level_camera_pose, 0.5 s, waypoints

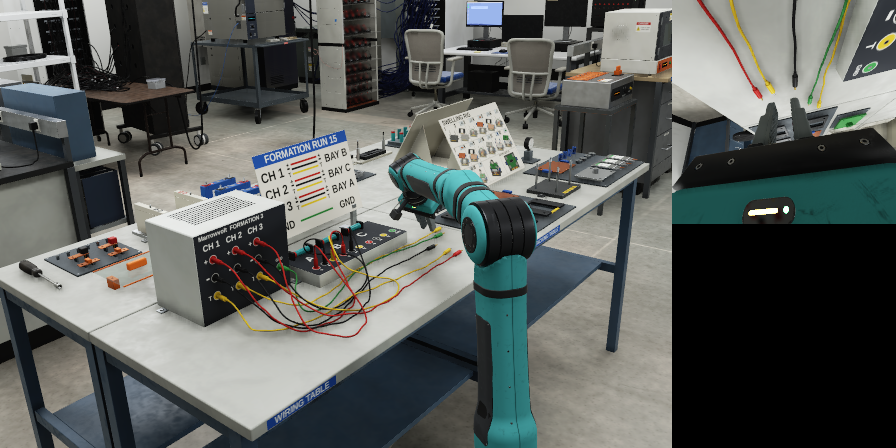R 234 691 1800, 30 85 43, -76 -6 64, 20. Camera 795, -2 35 94, 100 5 0
R558673700530585543424494564020

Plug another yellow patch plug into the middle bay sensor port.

R568687699543567560419500558019
